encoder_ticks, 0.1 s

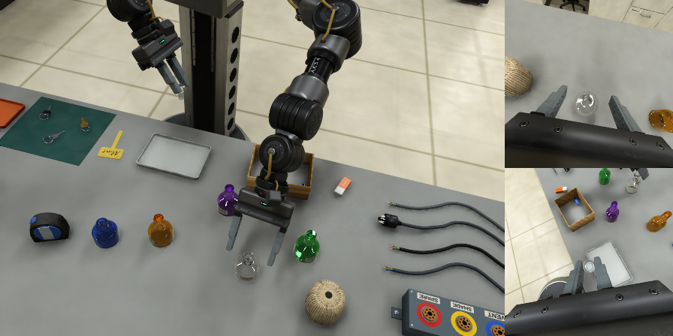R joints 91 -14 -77 75 -68 -3 -90, 470 249 1006, 3 57 -82, 100 -4 0, 21. L joints 92 55 -115 64 -29 -3 -71, 726 573 887, 68 6 -73, 10 -100 0, 78. Torso joints 692. Camera 1121 701 1613, -62 -23 -75, -43 90 8
3085,1891,1170,2903,1280,2016,1023,21,3095,2672,741,2774,1722,2019,1246,78,692

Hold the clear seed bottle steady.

3085,1891,1170,2901,1280,2017,1021,0,3067,2658,743,2750,1744,2024,1245,66,692
